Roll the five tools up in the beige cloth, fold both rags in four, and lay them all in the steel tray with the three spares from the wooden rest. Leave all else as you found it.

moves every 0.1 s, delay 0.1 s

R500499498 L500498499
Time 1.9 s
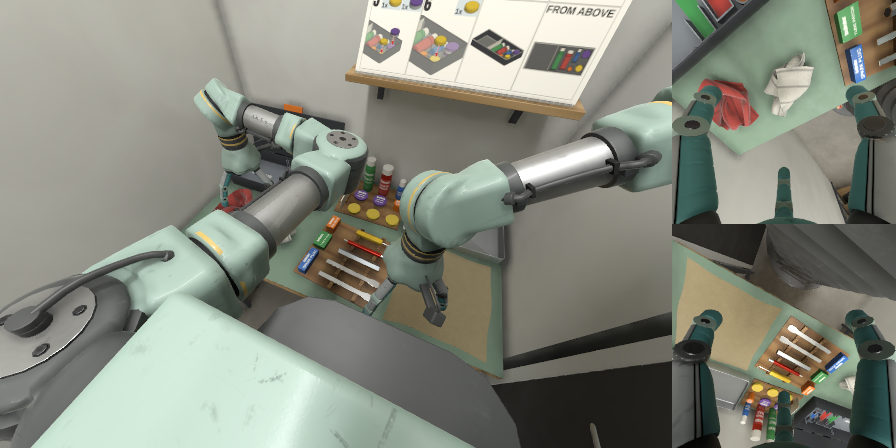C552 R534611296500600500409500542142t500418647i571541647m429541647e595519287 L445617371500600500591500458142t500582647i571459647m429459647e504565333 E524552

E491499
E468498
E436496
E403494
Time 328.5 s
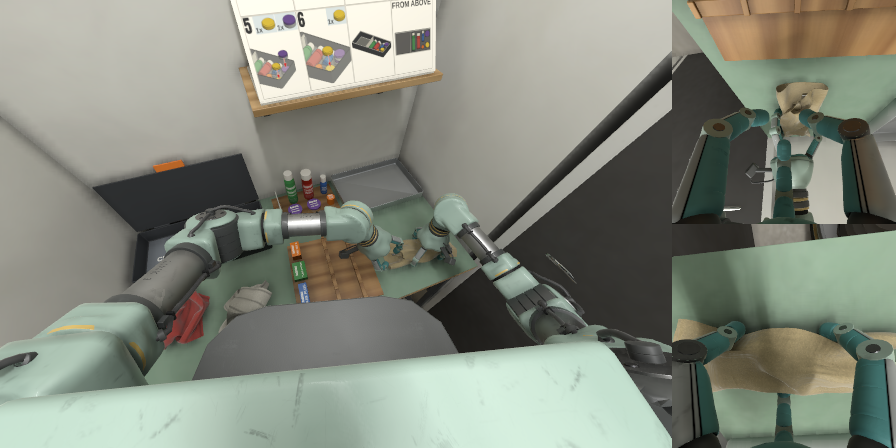C555 R575679343500600500403500526093t500443647i545525647m452527647e601619277 L539657330549587511439525575040t500528647i524486647m476486647e442597309 E495555

Rt500510500i485494498
Rt500510499i487496498m519489498
Rt500507499i490499499m517490498
Rt500505500i492501500m515492499
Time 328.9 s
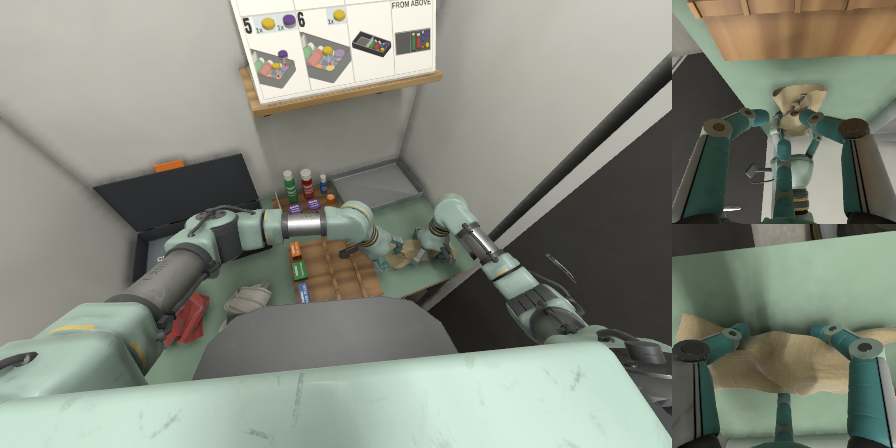C555 R575679343500600500403500526081t500449647i538517646m454527647e601619277 L539657330549587511439525575040t500528647i524486647m476486647e442597309 E495555

Rt500502500i494502500m513492499
Rt500501500i496503500m512493499
Ri497504500m511494499
R499499499t500500499m510494499
Ri498504501m509494500
Ri498504500
Rt500500501m509495500
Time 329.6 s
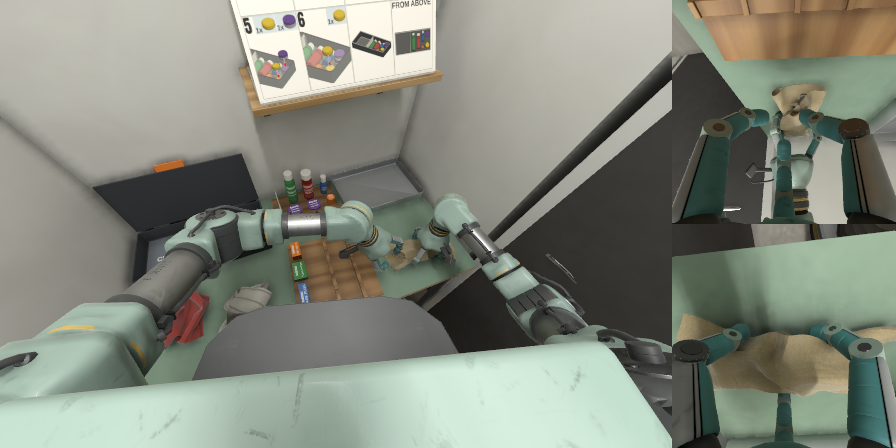C555 R575679343500600500403500526082t500449646i539517646m454527647e601619277 L539657330549587511439525575040t500528647i524486647m476486647e442597309 E495555

Rm508495500
Ri497503500
hold
Rt500502500i495502500m510494500
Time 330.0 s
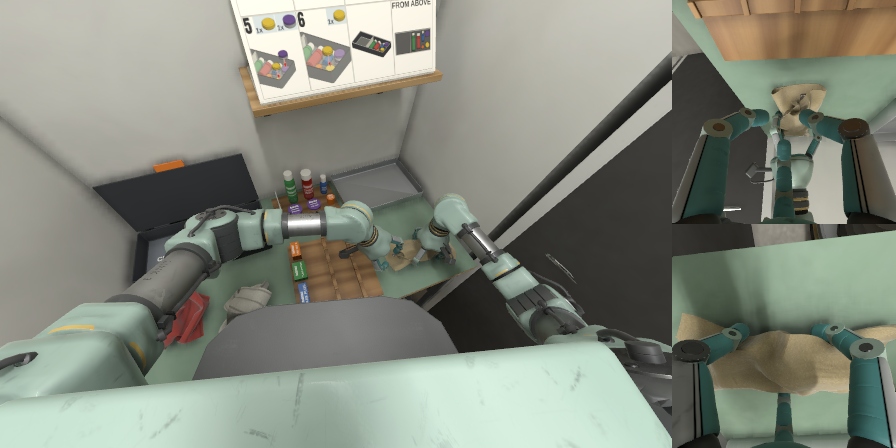C555 R575679343500600500403500526084t500448647i540519646m454527647e601619277 L539657330549587511439525575040t500528647i524486647m476486647e442597309 E495555

Rt500507499i489498499m516491498
Rt500512498i483495497m522487496
R499498500t500515498i480493496m526485495
hold
Rt500512498i482497496m527484495
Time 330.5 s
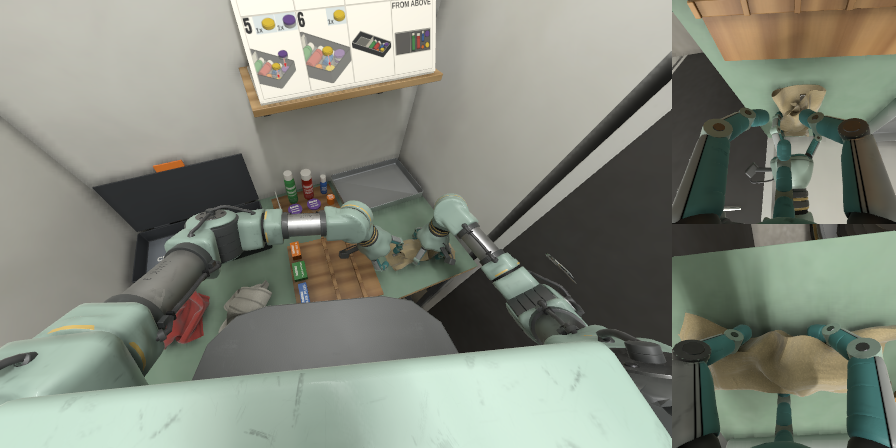C555 R575679343500600500403500526078t500452646i537514646m453527647e601619277 L539657330549587511439525575040t500528647i524486647m476486647e442597309 E495555

R499498500t500511498i482499496m528483494
Rt500511498
R499498500m529483494
Rt500511498
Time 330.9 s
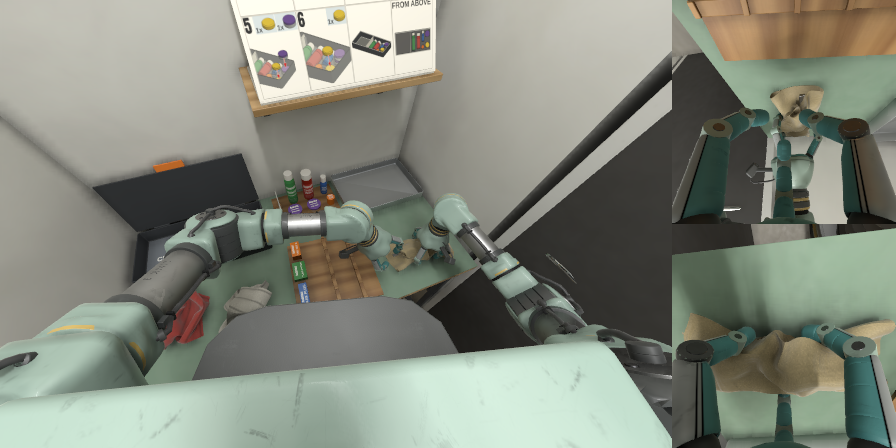C555 R575679343500600500403500526073t500456646i534509645m454527647e600619277 L539657330549587511439525575040t500528647i524486647m476486647e442597309 E495555

hold
Ri483501497
hold
Ri483501497
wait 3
Ri486498497
Rt500501500i495503500m519488498
Rt500488501i512513503m502498501
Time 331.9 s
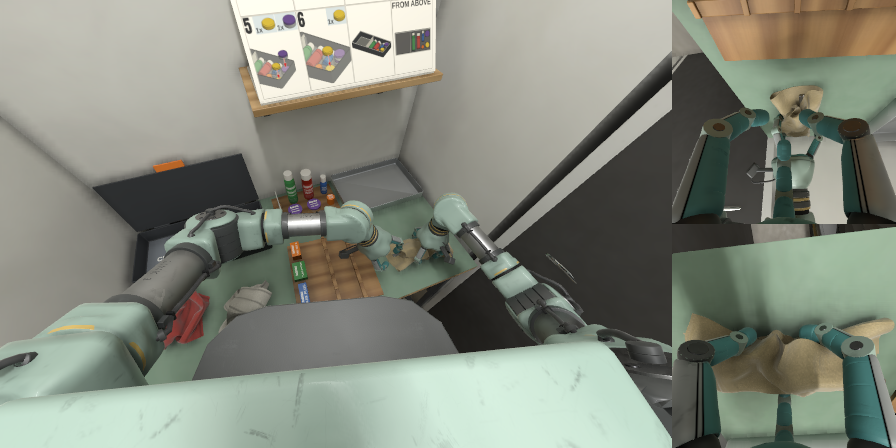C555 R575679343500600500403500526071t500457646i533507644m454528647e600619277 L539657330549587511439525575040t500528647i524486647m476486647e441597309 E495555

Rt500480501i523520502m492504500
Rt500480500i523525501m489505500
R499499498i516519499m489506499
Rt500496499i505509499m495503499
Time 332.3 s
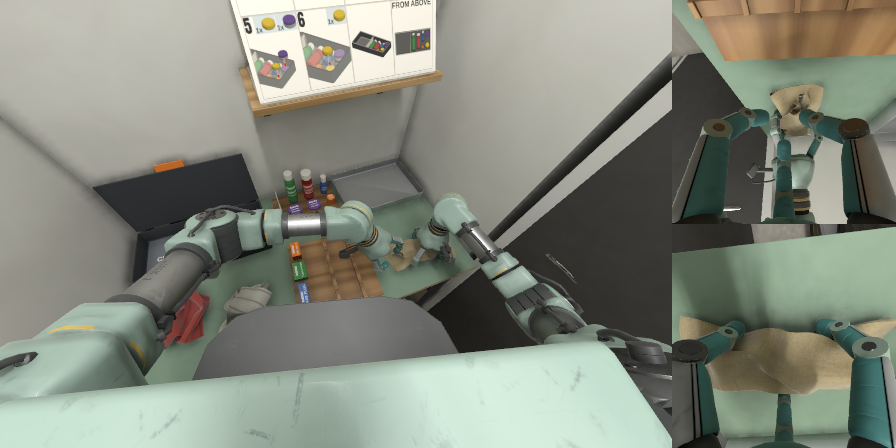C555 R575679343500600500403500526101t500440647i551524647m449530647e600619277 L539657330549587511439525575040t500528647i524486647m476486647e442597309 E495555

hold
Rt500501500i498499500m501500500
Ri499499500
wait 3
R500498498
hold
hold
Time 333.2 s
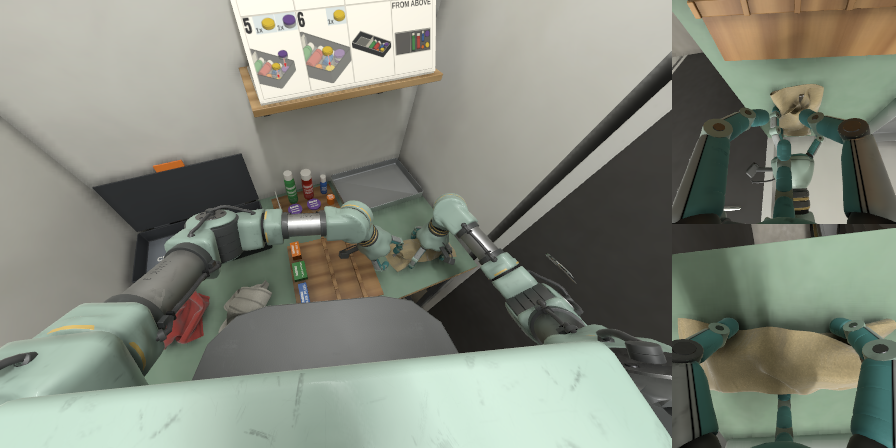C555 R575679343500600500403500526112t500436647i556532646m445532647e600619277 L539657330549587511439525575040t500528647i524486647m476486647e441597309 E495555

hold
R499498499
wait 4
R499496499
R500492499
R501486499
R501483499
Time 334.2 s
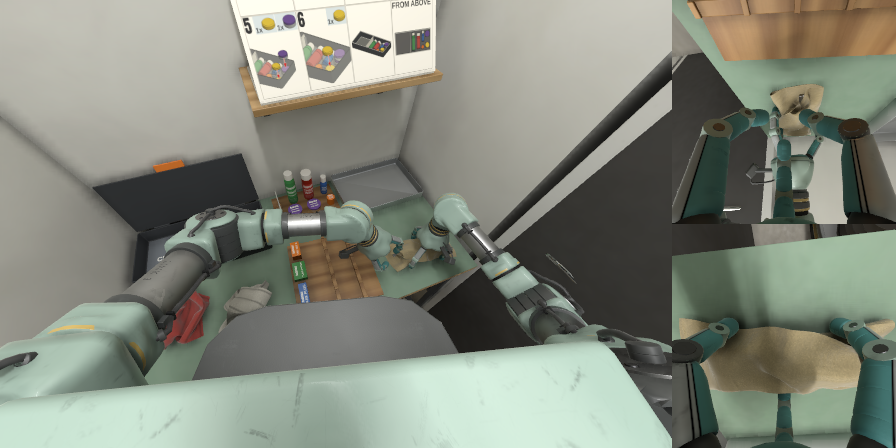C555 R575679343500600500403500526112t500436647i556532646m445532647e601619277 L539657330549587511439525575040t500528647i524486647m476486647e441597309 E495555

R501482499
R501482499e503496504
R502481499501500500500
R504478500503499501500
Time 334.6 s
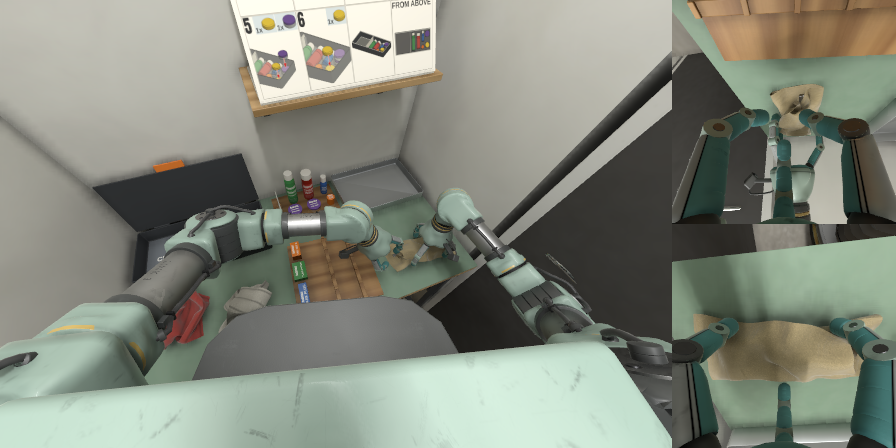C555 R576674343500600500403500526112t500436647i556532646m445532647e603617278 L539657330549587511439525575040t500528647i524486647m476486647e441597309 E495555

R508476500505498501500
R510475500507497502500
R511475500507496502500
R511475500508496503500
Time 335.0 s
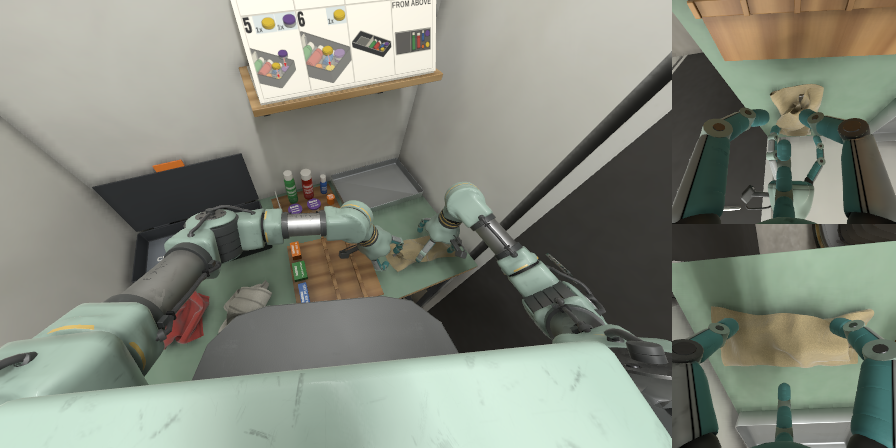C555 R579666344498600506403497523112t500436647i556532646m445532647e609613275 L539657330549587511439525575040t500528647i524486647m476486647e442597309 E495555

R510476501507496502500
R507483500505497502500
hold
hold
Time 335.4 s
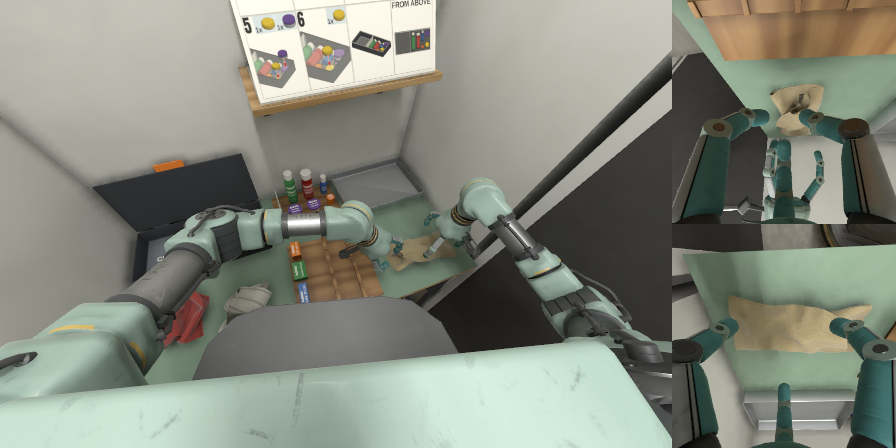C555 R581660344496599512402494519112t500436647i556532646m445532647e612611273 L539657330549587511439525575040t500528647i524486647m476486647e441597309 E495555

hold
R499498499501499499500i499499500m500499500 Lt500498500i499501500m501500500
R498499498503495498500t500509500i491495500m508495500e496505497 L500499499t500496499i496502499m503502499
R498501496505490498500t500511500i489494500m510494500 L501499500t500489496i488507495m512507495
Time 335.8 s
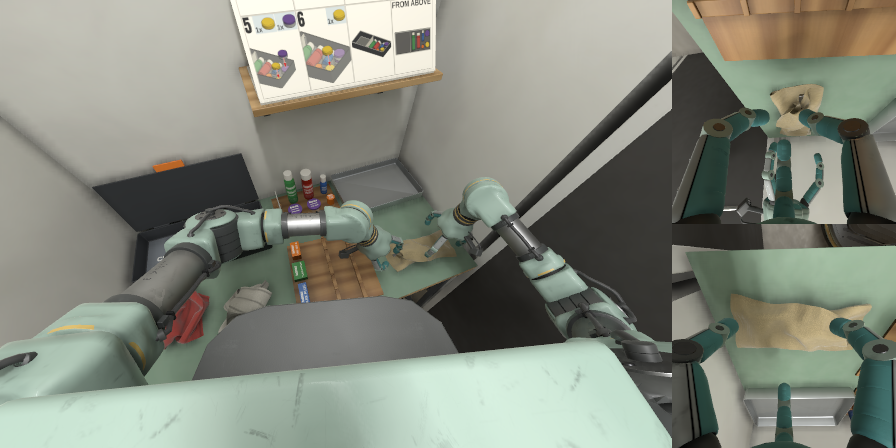C555 R582659344496599514402493518112t500436647i555532646m445532647e613611273 L539657330549587511439525575039t500527647i524486647m476486647e441597309 E495555

R497503495506486497500t500511500i489494500m510494500 L501500500t500496499i496502499m504502499
R497504494507484497500t500506500i489494500m510494500 L501500500t500491496i489507495m511506495
R497503494507483496500t500504500i489494500m510494500 L500501500t500501501i501500501m499499501
R497503494507483497500t500504500i489494500m510494500 L501501501t500504502i504497503m496497503
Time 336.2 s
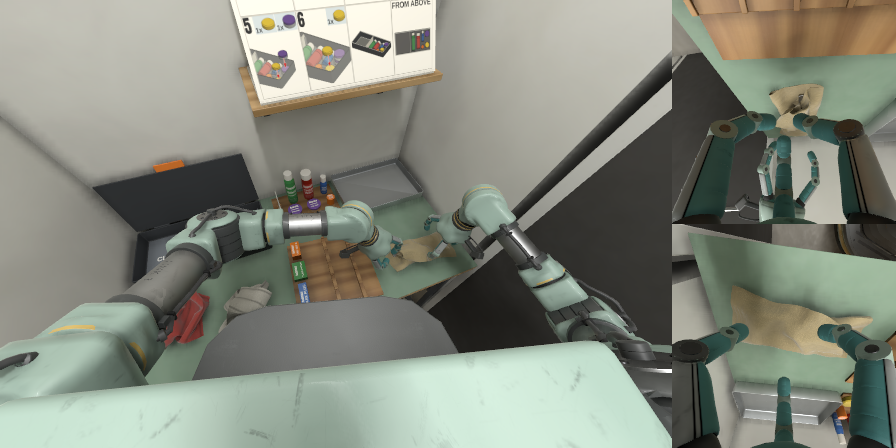C555 R581660343496598519400495502084t500448647i542524646m457525647e613613269 L539657331549587511439525575019t500519644i515492643m485491643e442597309 E495555

R497503495507483496500t500506500i490494500m510494500 L502503502t500506503i507496504m493496504
R497504494507483497500t500511500i496497500m504498500e500506486 L504505504i505497502
R497504494507483497500t500512500i496497500m505497500 L506507505
R497504494507483497500t500504500i499499500m501499500 L507507505
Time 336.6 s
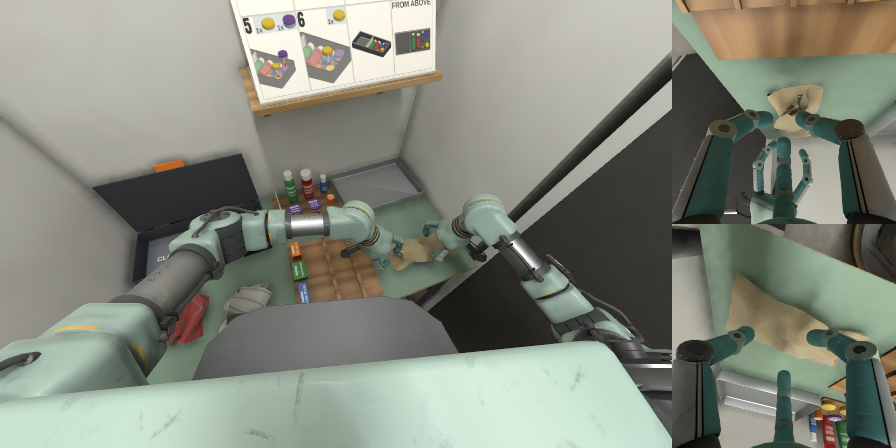C555 R581662342495596526402500483064t500456647i533519647m466520647e614614264 L540659332549587511439525575031t500524647i520488647m480488647e443598309 E495555

R497503495508483496500t500502499i492496498m508495498 L507508505
R497503495508483496500t500503500i499500500m502499500 L506508505
R497504494508483496500t500505499i496498499m505498499 L506508505
R497504494507483497500t500510498i492495497m509495497 L506508505
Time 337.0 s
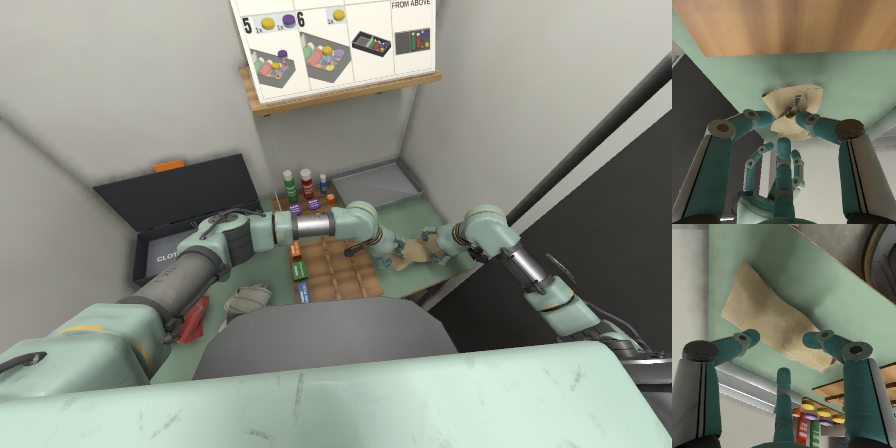C555 R580664341493594534408507462053t500463646i529517646m471517646e615615258 L543662335549587511439525576032t500524647i521488647m480488647e448599308 E495555

R498504494507483497500t500501500i500500501m501500500 L506508506
R498503495507484497500t500500501i504502501m497502501e503500487 L506508506
R498503495507484497500 L507507506
R497503495507483497500m496502501 L506507505
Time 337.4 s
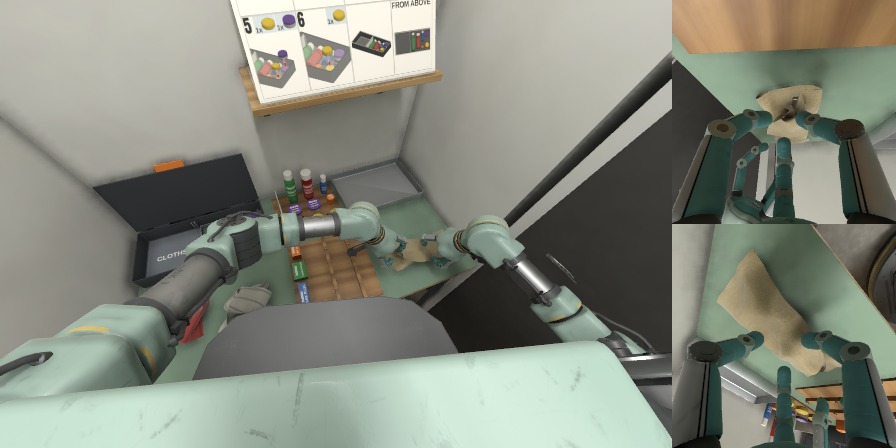C555 R579665340489591540417514446051t500465646i529517646m471517646e617614253 L545666337549587511439525575032t500524647i521488647m480488647e451600307 E495555

R497504494508483496500 L506508505
R497504494507484497500 L506508505
R498502496505489498500
R499500497503494499500
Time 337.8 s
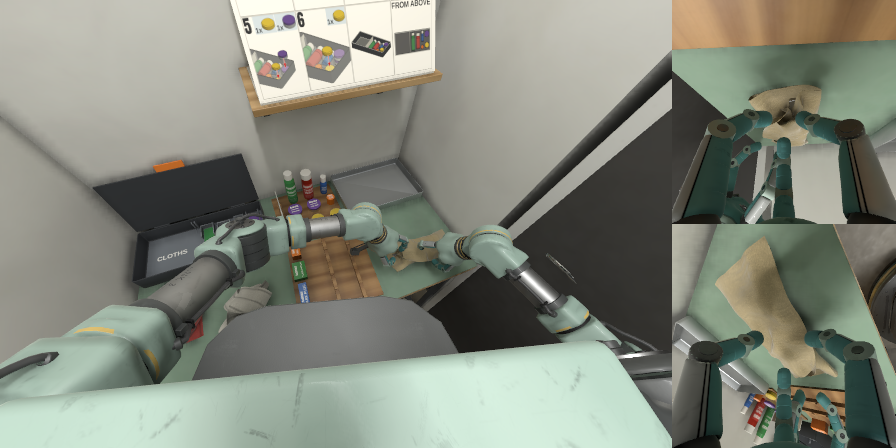C555 R578667338485589544428521434054t500465647i530517646m470518646e619613249 L547669339549587511439525575032t500524647i521488647m480488647e455601306 E495555

hold
hold
hold
R497503499
R496507499
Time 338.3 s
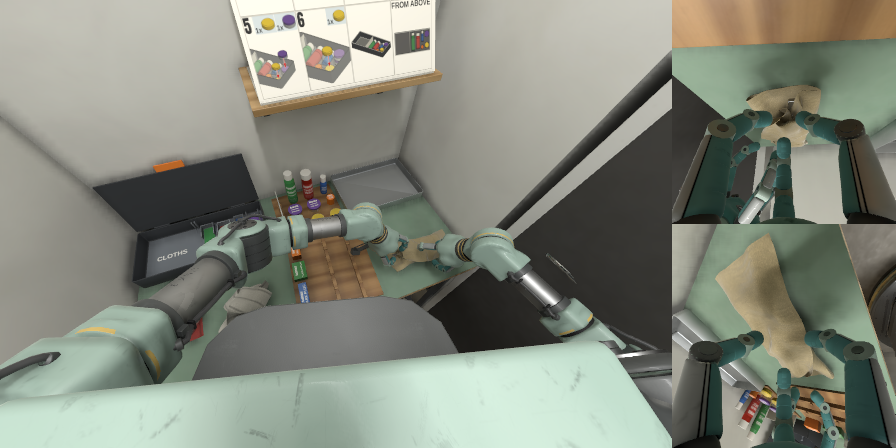C555 R578667338485588545430522432054t500465647i530517646m470518646e619613249 L548669339549587511439525575032t500524647i521488647m480488647e455601306 E495555

R494511499
R495511500
R495512502
R496510504
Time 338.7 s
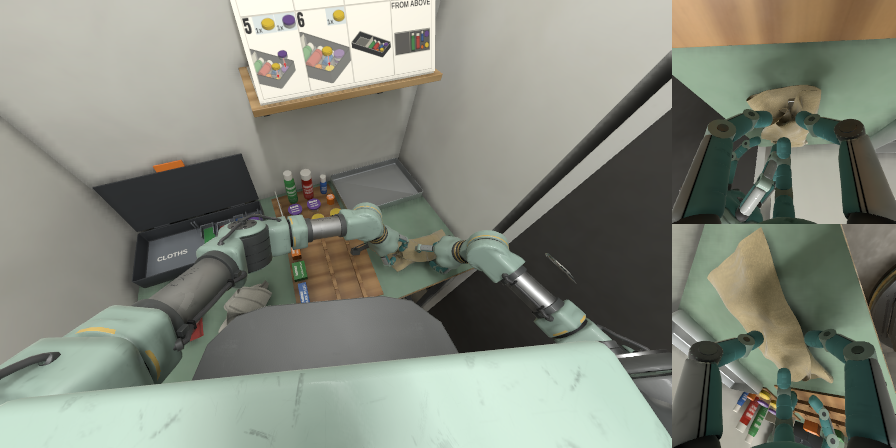C555 R577671338485588545430522432054t500465647i530517646m470518646e617615249 L548669339549587511439525575032t500524647i521488647m480488647e455601306 E495555

R496507505
R496504506e491507507
R496501507e492507508
R496500507t500504500i497498500m503498500
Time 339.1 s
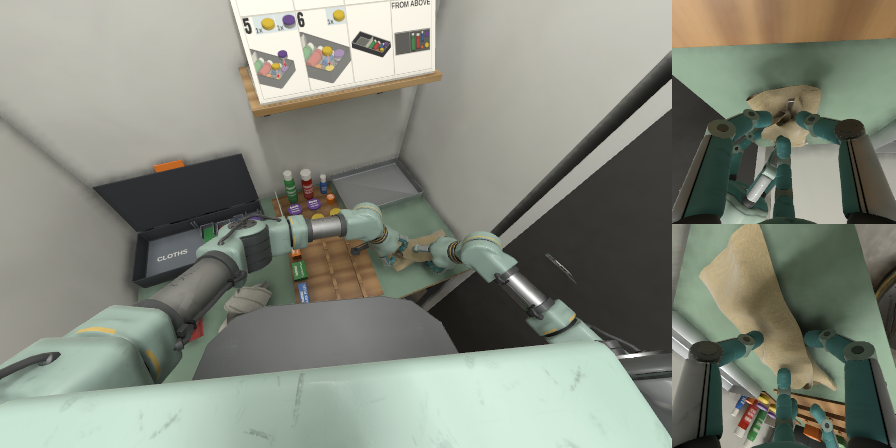C555 R576674340484588545430522432054t500465647i530517646m470518646e615617250 L548669339549587511439525575032t500524647i521488647m480488647e455601306 E495555

R498499504t500505500i496498500m504498500
R499499500t500505500m504498500
R500499496t500505500i496498500m504498500
R500498495t500505500i496498500m504498500
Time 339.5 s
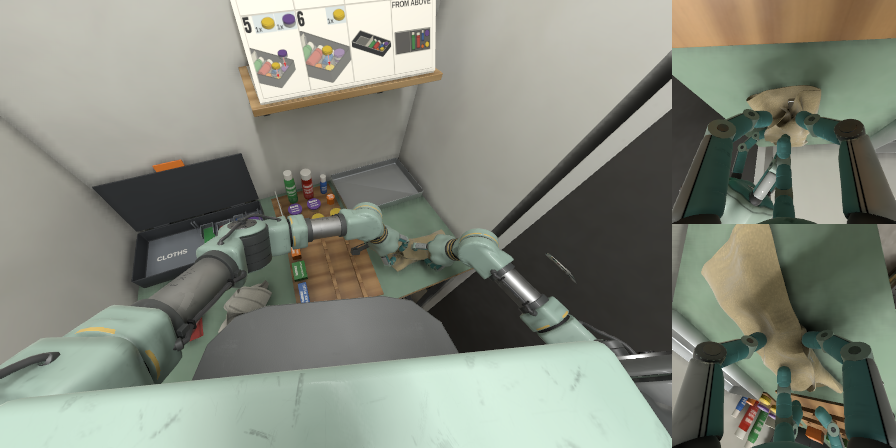C555 R575674342485588545430522432046t500470647i527516646m473516646e613618251 L548668339549587511439525575032t500524647i521488647m480488647e455601306 E495555

R501498495t500505500m504498500
R501498495t500505500i497498500m504498500
R501498495t500505500i497498500m504497500
R500498495t500505500i497498500m504497500
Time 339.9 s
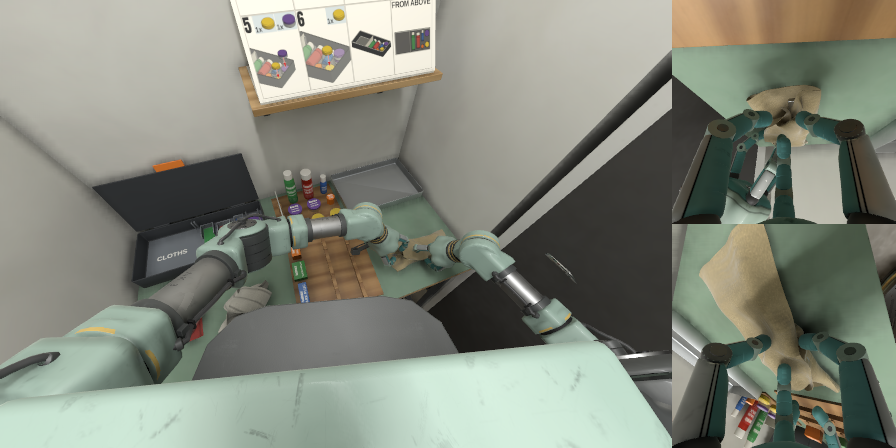C555 R576674341484588545430522433036t500475647i524514646m477514646e614618250 L548668339549587511439525575032t500524647i521488647m480488647e455601306 E495555

R500499495t500505500i497498500m504497500
R500499495t500505500i497498500m504498500
R501499495t500505500i497498500m504498500
R501498495t500505500i496498500m504498500
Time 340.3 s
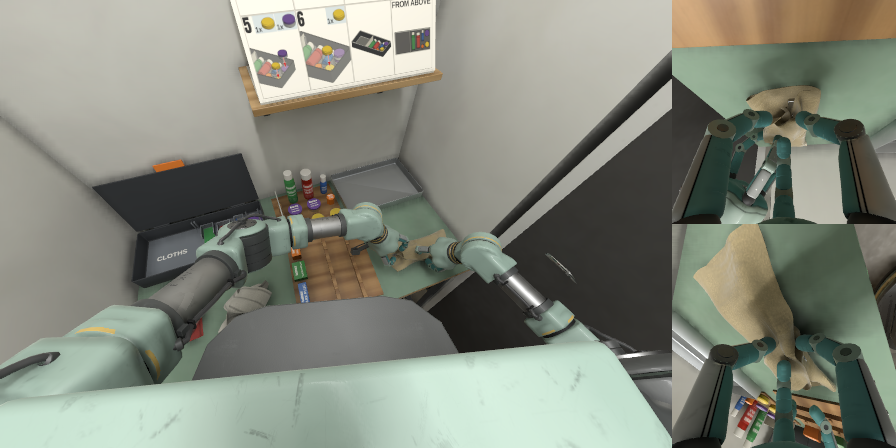C555 R576674339485588545430522433026t500481647i520512646m482511646e615617249 L548668339549587511439525575032t500524647i521488647m480488647e455601306 E495555

R500498495t500505500m504498500
R500498495t500505500i496498500m504498500
R500498495t500505500i496498500m504498500
R500498495t500505500m504497500
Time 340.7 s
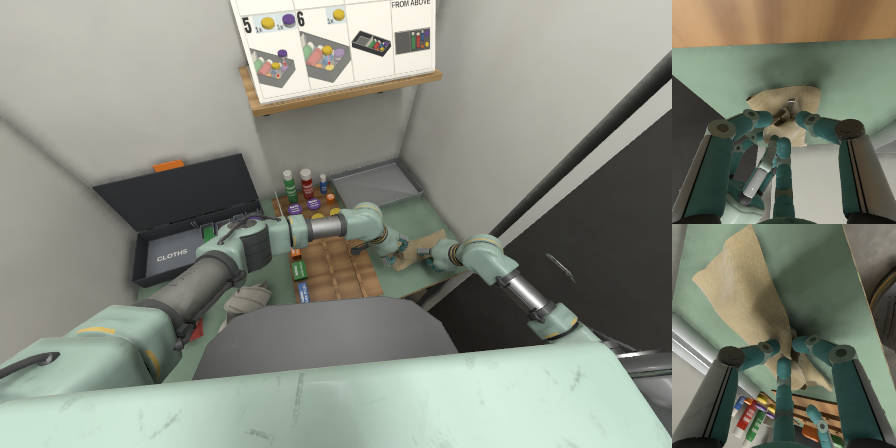C555 R576674338485588545430522433016t500487647i517510646m486508647e615617248 L548668339549587511439525575032t500524647i521488647m480488647e455601306 E495555

R500499495t500505500i496498500m504497500
R500499495t500505500i496498500m505497500
R500499495t500506500i496497500m505497500
R500499496t500506500i496497500m505497500
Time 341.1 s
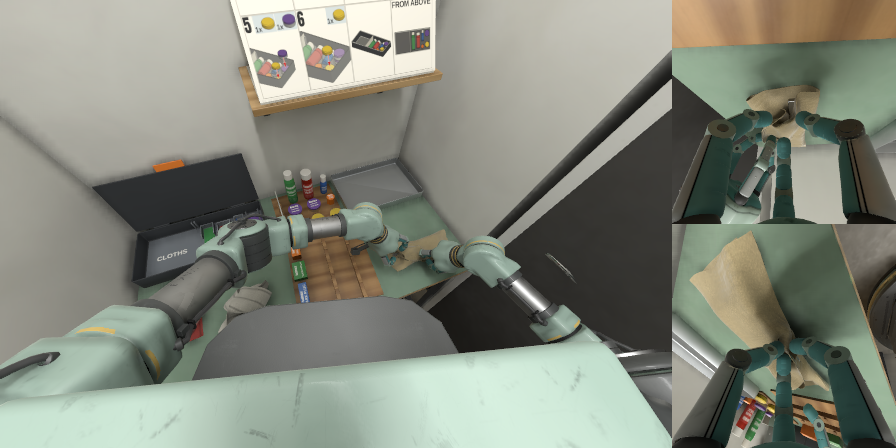C555 R577674337484588545430522432005t500493647i512508647m491505647e616616247 L548668339549587511439525575032t500524647i521488647m480488647e455601306 E495555

Rt500506499i496497500m505497499
Ri495497500m506496499
Ri494496499m507496499
Ri493495498
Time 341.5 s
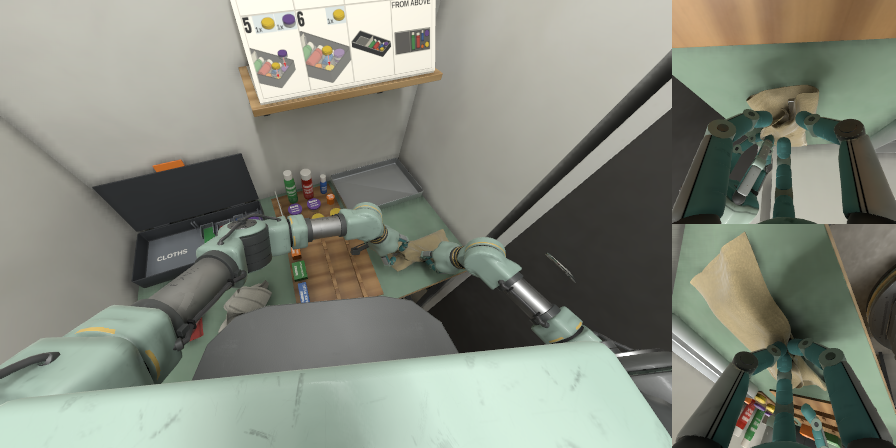C555 R577674336484588545430522433001t500495649i511507648m493505649e616616246 L548668339549587511439525575032t500524647i521488647m480488647e455601306 E495555

Rt500510495i491494495m510494494
Rt500518490i480488487m520488485
Rt500526484i472483478m528483476
Rt500527483i470482476m529482475
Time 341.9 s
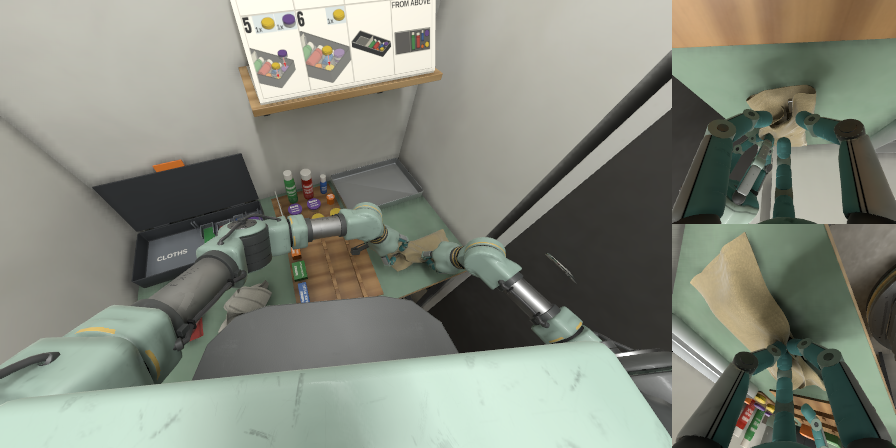C555 R577674336485588545430522432000t500495649i510506648m495504648e616616246 L548668339549587511439525575032t500524647i521488647m480488647e455601306 E495555

hold
Rt500526483
hold
R500498498
R501498496
R501498494
R501498492
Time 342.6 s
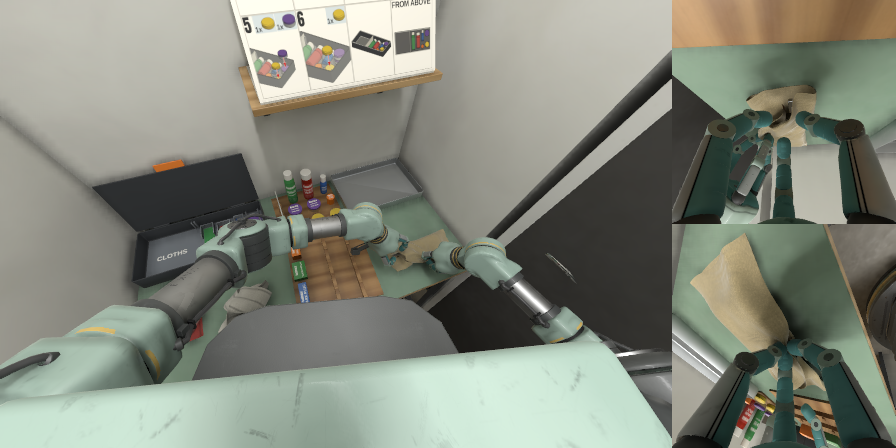C555 R577674336484588545430522433000t500496648i510507648m495505648e617616246 L548668339549587511439525575032t500524647i521488647m480488647e455601306 E495555

R501498492
R501498492
R501498493
R501498492
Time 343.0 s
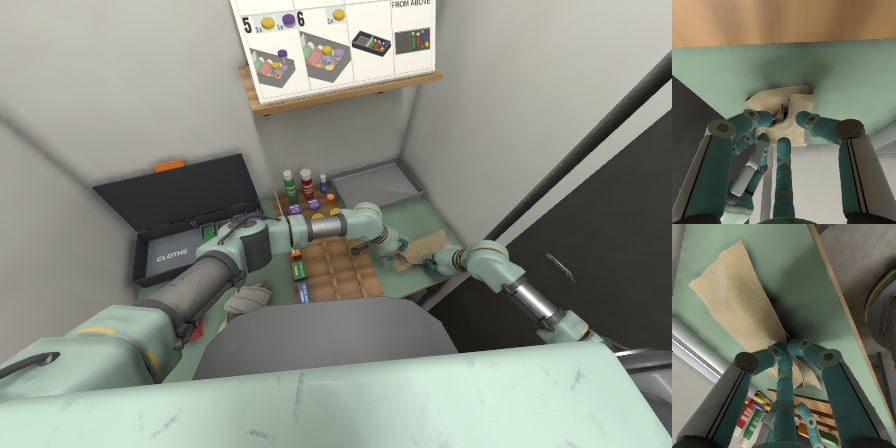C555 R578674334485588545430522432000t500496648i510507648m495505648e618615244 L548668339549587511439525575032t500524647i521488647m480488647e455601306 E495555

R501498492
R502498492
R501498494e500500496
hold
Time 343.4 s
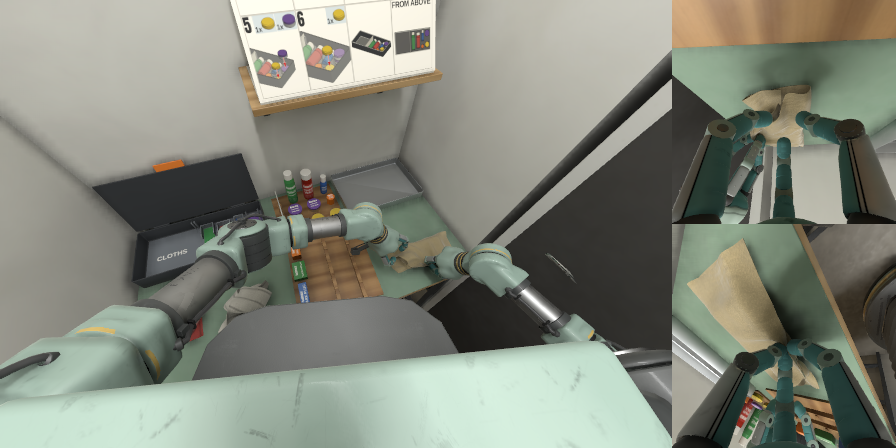C555 R578674332484588545430522432000t500496648i510507648m495505648e619614242 L548668339549587511439525575032t500524647i521488647m480488647e455601306 E495555

hold
hold
hold
R499499500
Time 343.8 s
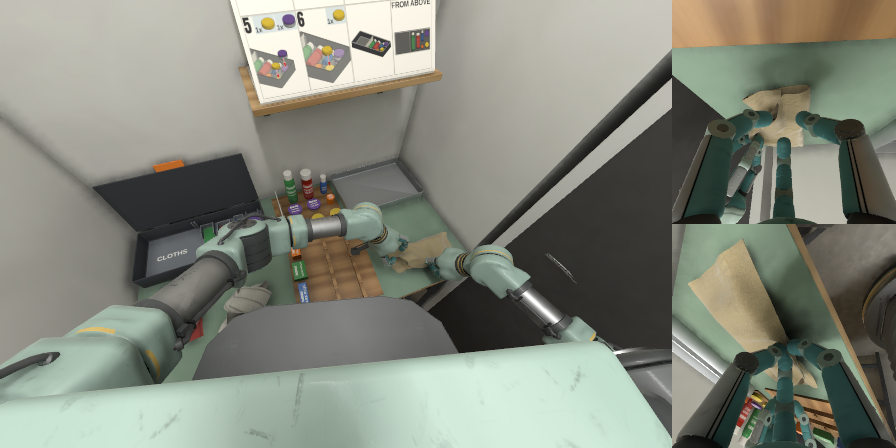C555 R579674331484588545430522432000t500496648i510507648m495505648e619614241 L548669339549587511439525575032t500524647i521488647m480488647e455601306 E495555

R498500502
R497501504
R497501506
R497501506
R497500506
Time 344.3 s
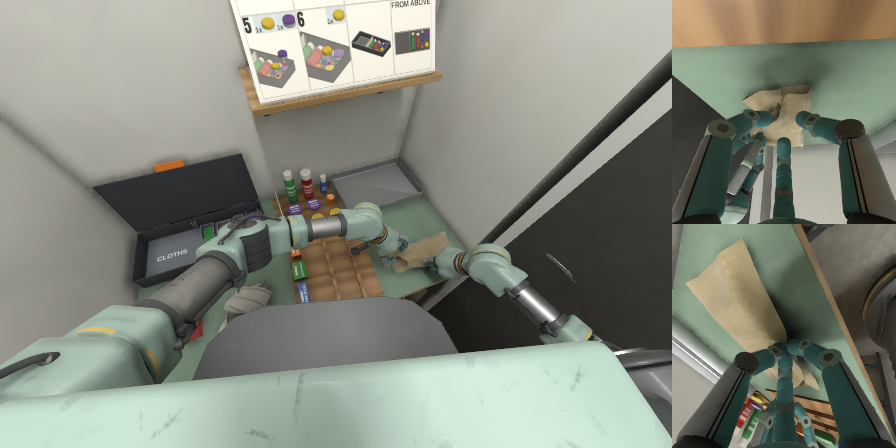C555 R578674332484588545430522432000t500496648i510507648m495505648e618615243 L548669339549587511439525575032t500524647i521488647m480488647e455601306 E495555

R497499506
R497498505
R497498505
R497498506
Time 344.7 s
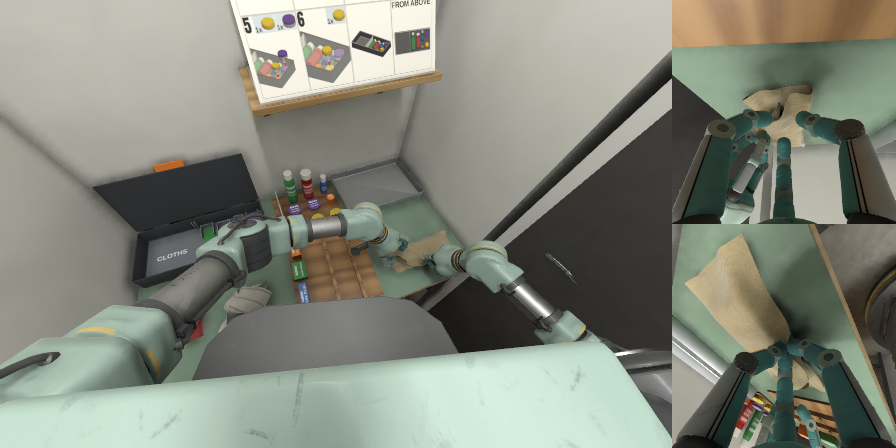C555 R577675334485588545430522432000t500496648i510507648m495505648e617616245 L548669339549587511439525575032t500524647i521488647m480488647e455601306 E495555

R497497506
R496496506
R496496506
R496495506
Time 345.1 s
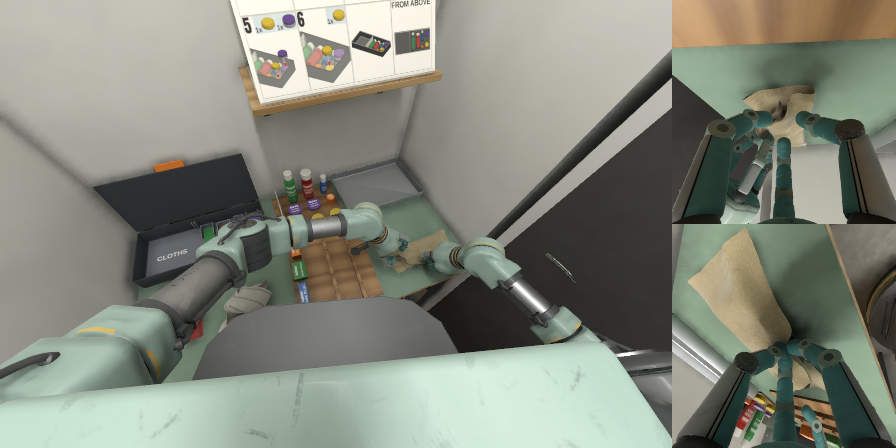C555 R577674337485588545430522432000t500496648i510507648m495505648e616616247 L548669339549587511439525575032t500524647i521488647m480488647e455601306 E495555

R497496504
R498497502
hold
hold
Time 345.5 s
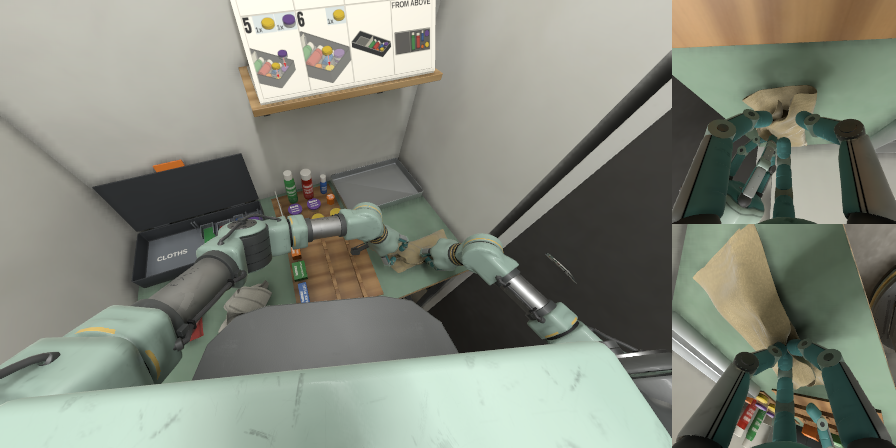C555 R576673338485588545430522433000t500496648i510507648m495505648e616617249 L548669339549587511439525575032t500524647i521488647m480488647e455601306 E495555

hold
R499494501 L494495496t500504500i503498500m496498500
R499490502 L489492493
R499486503 L484489490i503498500
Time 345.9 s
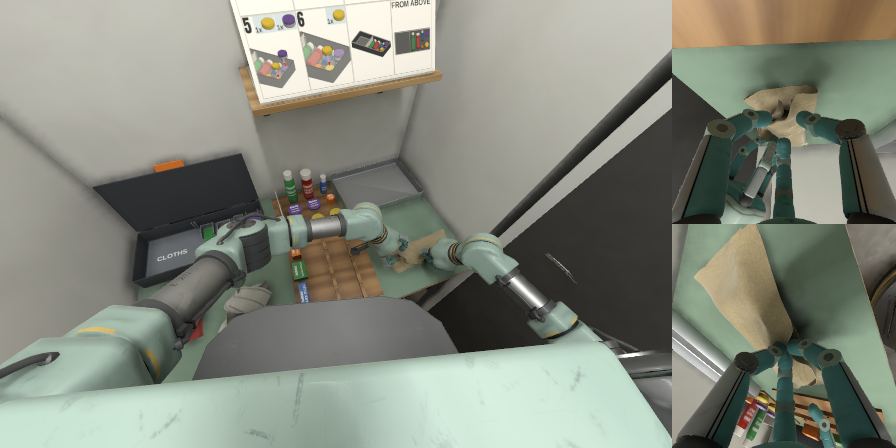C555 R576672339484588545430522432000t500496648i510507648m495505648e616616249 L546668338549587511439525575037t500527647i522487647m477487647e453601306 E495555

R498486504 L482489489
R497486505498500499500e499498513 L482488489
R497486507496500498500e497499518 L481488489
R497486509495500498500 L482488489
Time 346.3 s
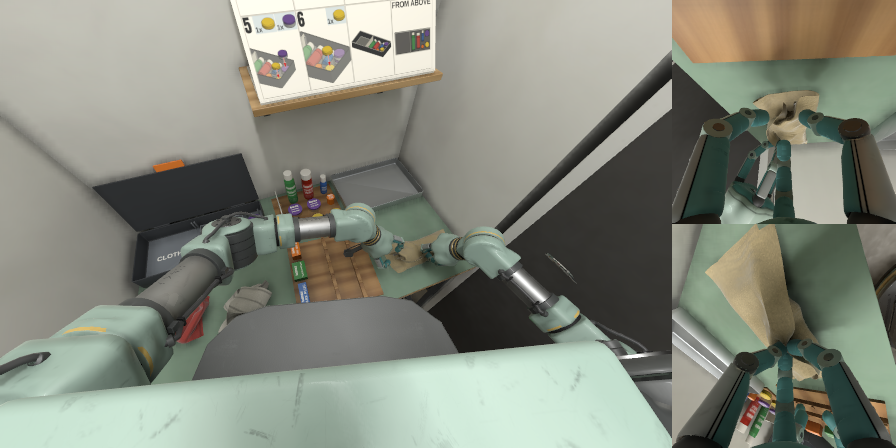C555 R576669340485589544430522432000t500496648i510507648m495505648e616615251 L542665335549586511439525575040t500528647i524486647m476486647e448601307 E495555

R496487509494500498500 L483489489
R496487509494500498500 L487492492
R496487509494500498500
R496489511494500498500
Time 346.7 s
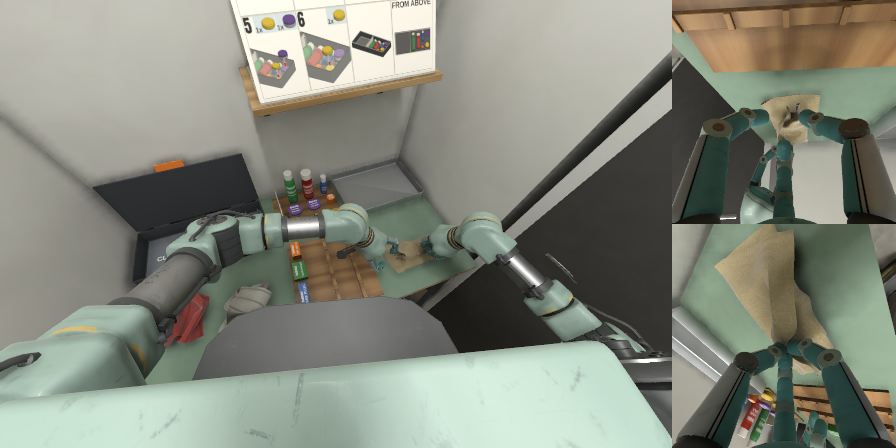C555 R575665343487592538430519431000t500496648i510507648m495505648e616615258 L537662333549586511439525575040t500528647i524486647m476486647e441600307 E495555

R496490512494500498500
R495491513494500498500
R494491513493500497500
R494492514493500497500
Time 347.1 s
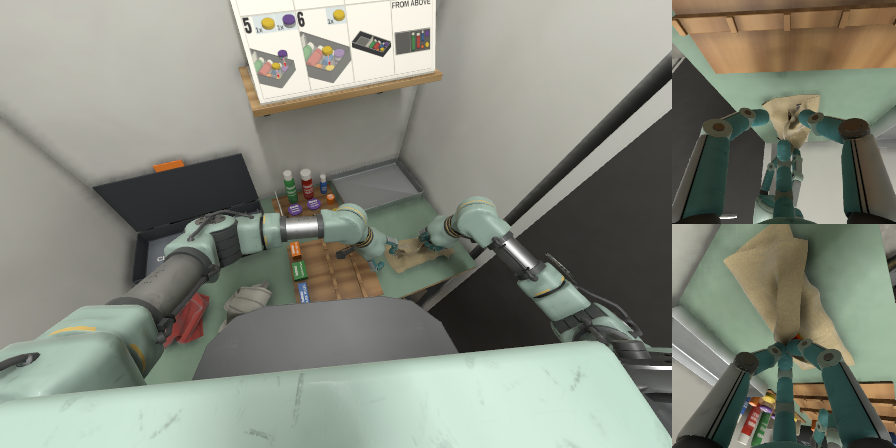C555 R573662348489595531430515430000t500496648i510507648m495505648e613613268 L536662333549587511439525575040t500528647i524486647m476486647e440599307 E495555

R494492513494499497500
R495494509496499498500
hold
R499497500499500500500
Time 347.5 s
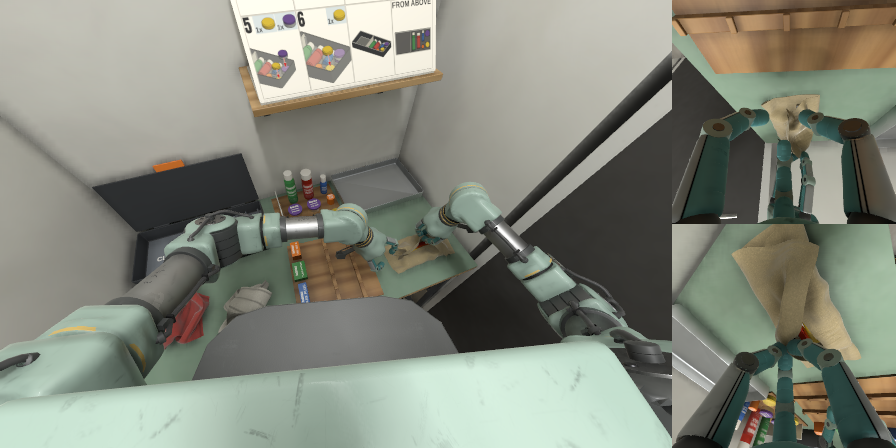C555 R572661351492596525431513428000t500496648i510507648m495505648e611612275 L536662332549587511439525575040t500528647i524486647m476486647e441599307 E495555

R499498499 L500498498
hold
hold
R497499504 L500499500
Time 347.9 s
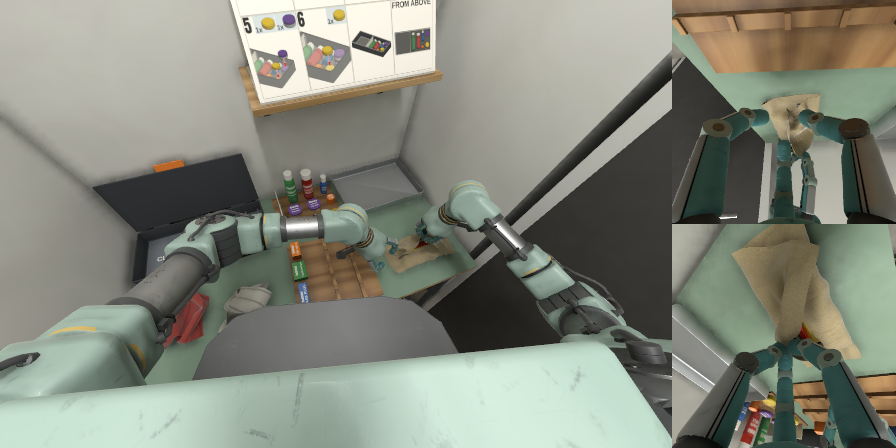C555 R572661352491596525431512428000t500496648i510507648m495505648e611611275 L537662332549587511439525575040t500528647i524486647m476486647e441599307 E495555

R496499509 L502499500
R495499514 L503500500
R495500515 L504500500
R495500516 L504500501
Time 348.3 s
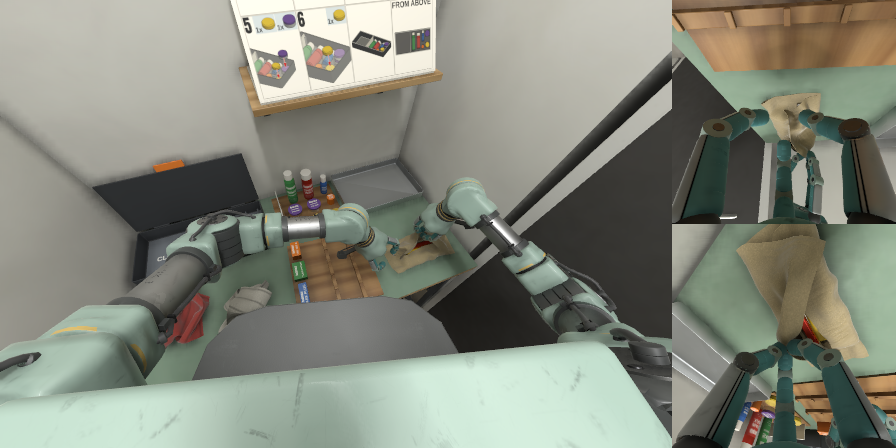C555 R571661355491597525431512428000t500496648i510507648m495505648e609612277 L538662333549587511439525576040t500528647i524486647m476486647e441599307 E495555

R495500515 L504500501
R495499515 L506500502
R496500515e484503514 L509501503
R495502516499500499500 L511501503
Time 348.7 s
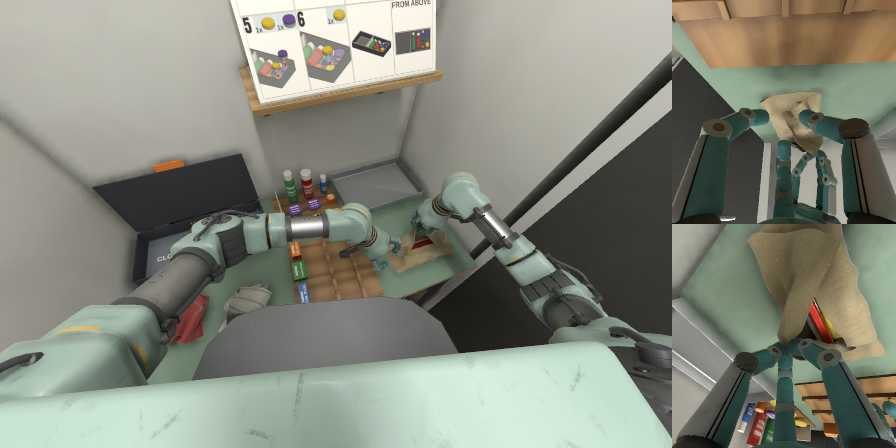C555 R570662360491597525431512428000t500496648i510507648m495505648e606612282 L539663333549587511439525575040t500528647i524486647m476486647e443600307 E495555

R495505516497500499500 L512501504
R495507516496500498500 L511502504
R495508516495500498500 L511502504
R494509516495500498500 L511502504
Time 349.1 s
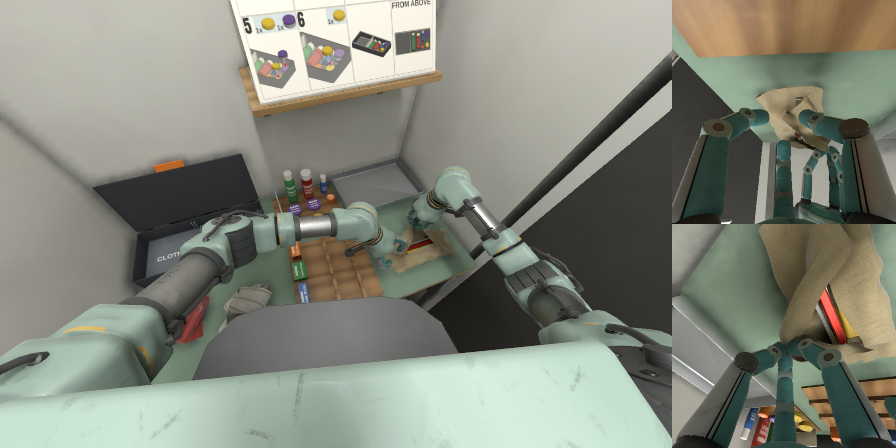C555 R569664366492598521431510428000t500496648i510507648m495505648e599612289 L544664335549587511439525575040t500528647i524486647m476486647e449600307 E495555

R494509515495500498500 L512501504
R494508515495500498500 L512501504
R495507514496500498500 L511501504
R496505510 L507500503
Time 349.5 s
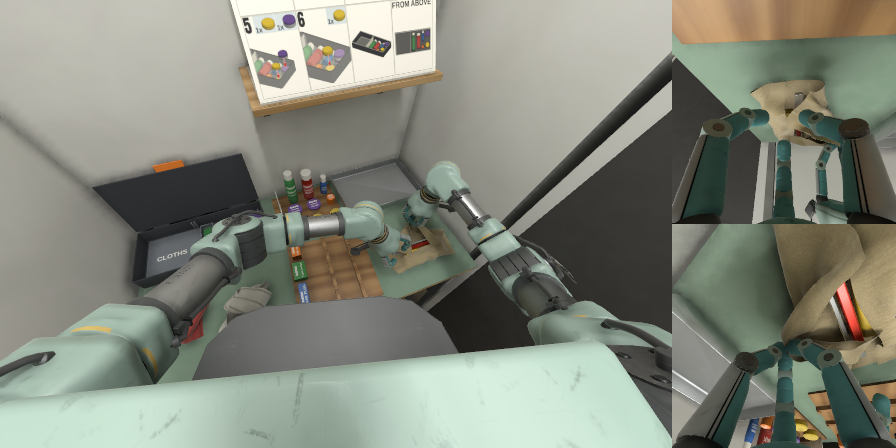C555 R567667371494599515432507427000t500496648i510507648m495505648e594611294 L548665337549587511439525575040t500528647i524486647m476486647e453600307 E495555

R498502505 L503499501
hold
hold
hold
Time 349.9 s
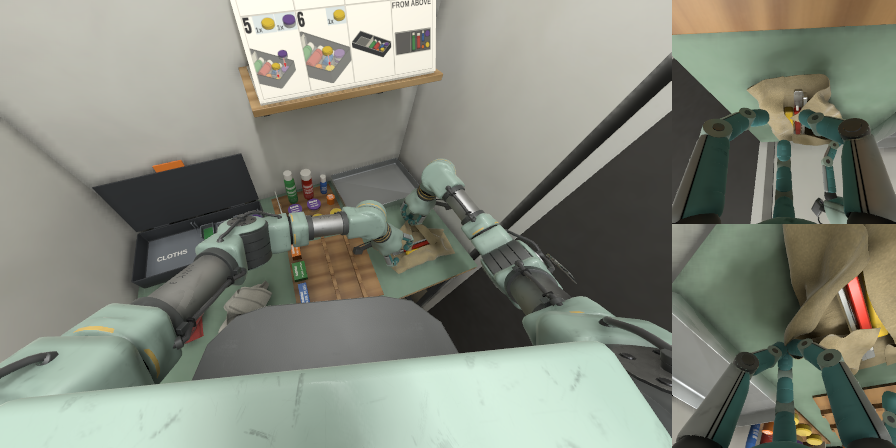C555 R567669373495599514432507427000t500496648i510507648m495505648e590610297 L549665337549587511439525575040t500528647i524486647m476486647e456600306 E495555

hold
L503500500497496499500t500502500i502499500m498499500
L506501501493492497500
L509502501491489496500
L509501501490488495500
